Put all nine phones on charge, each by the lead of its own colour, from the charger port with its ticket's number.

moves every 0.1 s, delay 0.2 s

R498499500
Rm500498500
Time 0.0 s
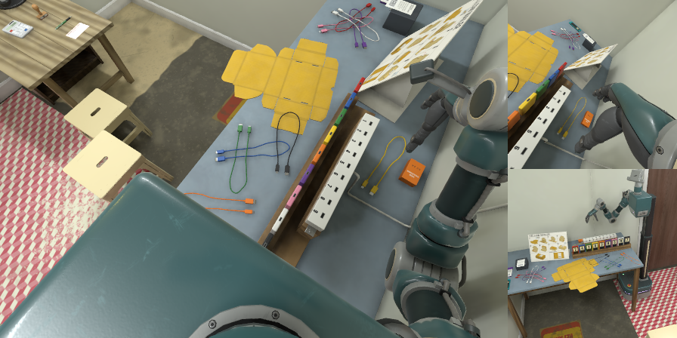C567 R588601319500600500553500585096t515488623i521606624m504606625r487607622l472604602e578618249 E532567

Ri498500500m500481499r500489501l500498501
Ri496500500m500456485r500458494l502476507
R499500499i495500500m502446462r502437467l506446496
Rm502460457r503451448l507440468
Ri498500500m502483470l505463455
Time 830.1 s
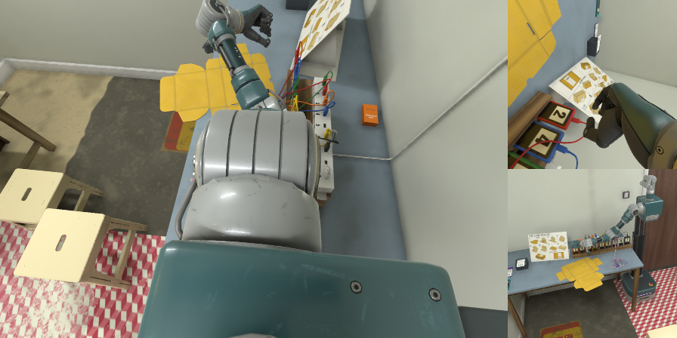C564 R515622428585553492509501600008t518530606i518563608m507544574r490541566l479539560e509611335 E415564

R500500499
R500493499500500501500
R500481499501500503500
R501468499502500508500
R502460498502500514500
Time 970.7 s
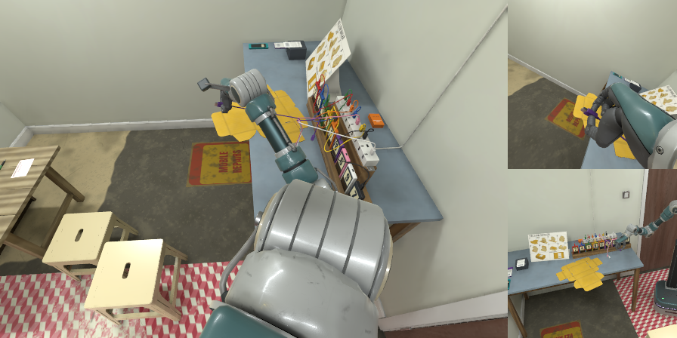C552 R472618408468593518484477596000t517535607i519554608m506545563r490543556l478541551e537620319 E434552

E445494
hold
hold
hold
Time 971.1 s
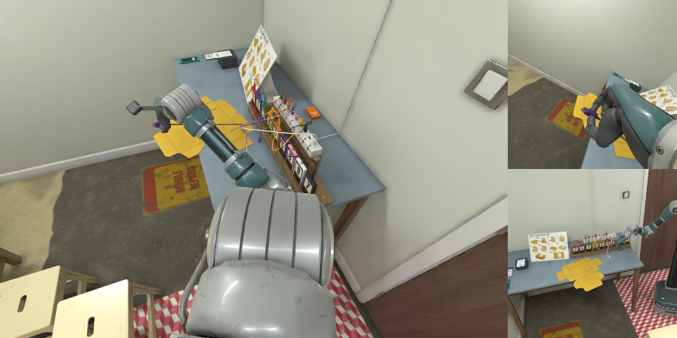C550 R421619390464593507456477587000t517535607i519554608m506545563r490543556l478541551e509620324 E416550

hold
hold
hold
R499506498500500499500
R498514497500500498500
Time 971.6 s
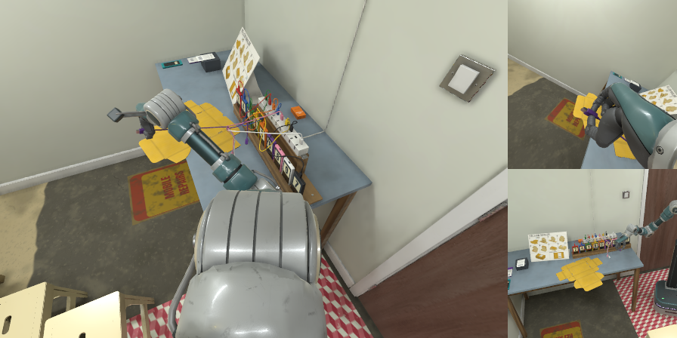C550 R417619388464593506454477585000t517535607i519554608m506545563r490543556l478541551e507620325 E415550

R497523497499499496500
R497531497499499495500
R499541498499499495500
R502548499498500495500
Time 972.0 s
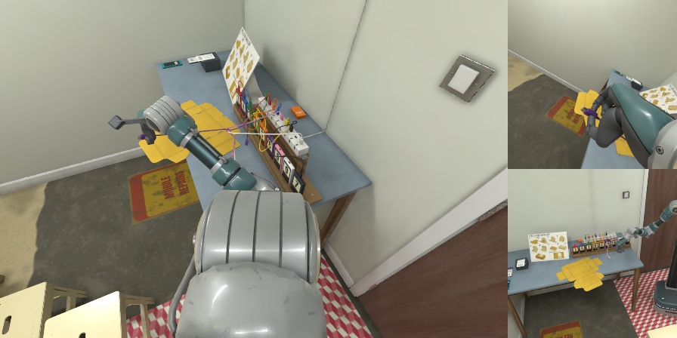C550 R416628387469595505452480585000t517535607i519554608m506545563r490543556l478541551e507622323 E415550

R507550501498499496500
R511548503498499497500
R515543504498499497500
R517535504499499498500
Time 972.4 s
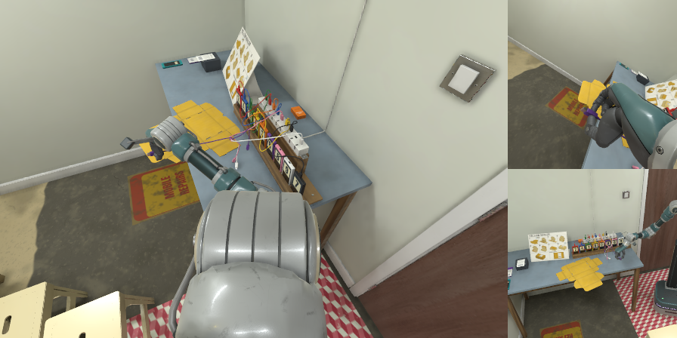C550 R418648388475597502449485585000t517535607i519554608m506545563r490543556l478541551e509624319 E415550

R518527504500498498500
R517521503500498498500
R514514503500498498500
R510509502500499498500
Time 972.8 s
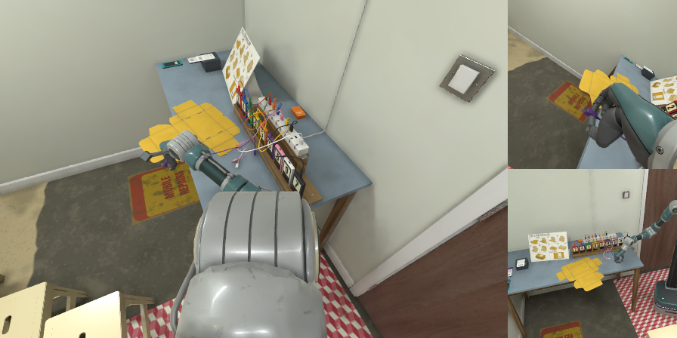C550 R425661390478598500447488584000t517535607i519554608m506545563r490543556l478541551e514625318 E415550

R505504501
R502501499
hold
hold
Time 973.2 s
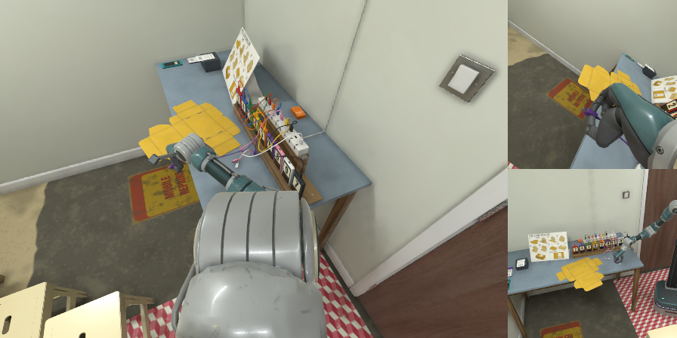C550 R427664391480598500446489583000t517535607i519554608m506545563r490543556l478541551e515624318 E415550

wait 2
R500499499
R502500499
R507503497500499500500
R515507494501498500500
R524512491502497500500
R532516488503497500500
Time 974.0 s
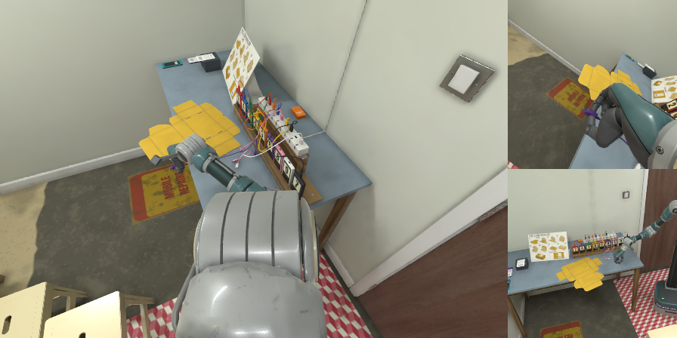C550 R430665391480598500445489583000t517535607i519554608m506545563r490543556l478541551e518625317 E415550

R539519484504497499500
R545522480506497497500
R547523476509497495500
R547522473511497495500
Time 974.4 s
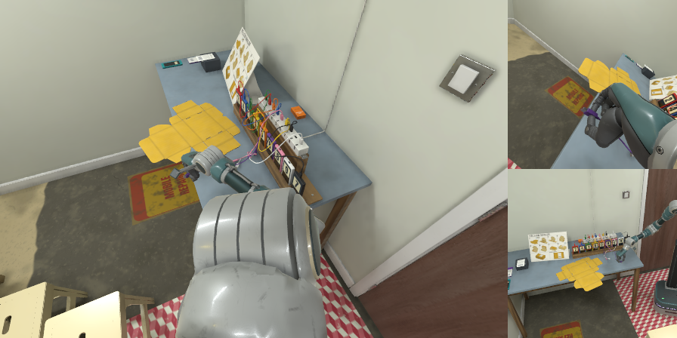C550 R445673385482598505441485579000t517535607i519554608m506545563r490543556l478541551e531625309 E415550

R545521472512497495500
R542521473512497495500
R536520476511497496500
R530520480511497497500
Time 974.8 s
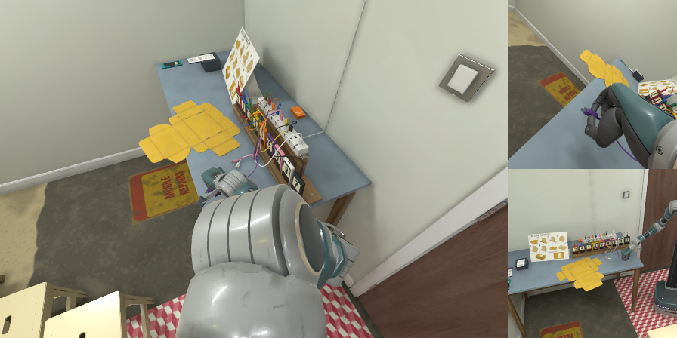C550 R464683376488597521436477573000t517535607i519554608m506545563r490543556l478541551e545625292 E415550

R522521485509496500500
R515521489508496503500
R508518494506496504500
R504514496504497503500
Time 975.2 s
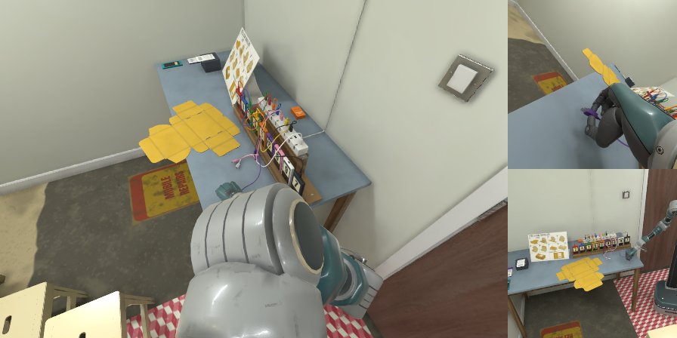C550 R474691370487593533432467566000t517535607i519554608m506545563r490543556l478541551e550624282 E415550

R502507498
hold
hold
hold
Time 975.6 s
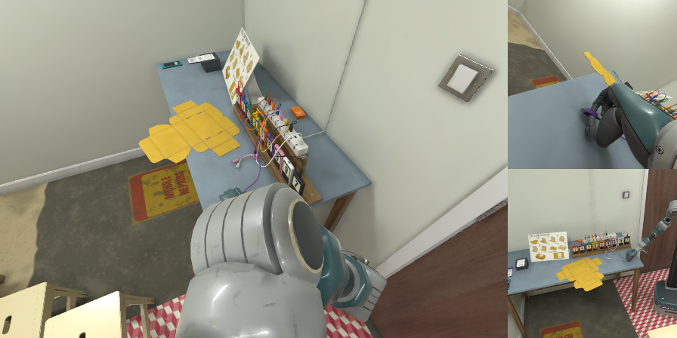C550 R476695369483592536432463563000t517535607i519554608m506545563r490543556l478541551e551624282 E415550

hold
hold
R498500500
R497500500
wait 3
